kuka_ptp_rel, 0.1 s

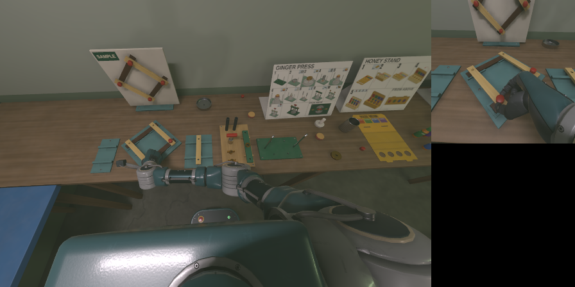R joints 32 -11 -88 73 -14 -67 125, 401 328 47, 13 56 -82, 96 -26 -3, 9, tips 16 29 124, 16 62 125, 7 44 68, -10 41 60, -20 39 54. Torso joints 824. Base. Head -4 62. Camera 117 -4 726, 47 -3 -88, -6 -100 0

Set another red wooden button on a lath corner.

GRIP(10.2)
SET_index({index_x -0.1, index_y 1.6, index_z -0.1})
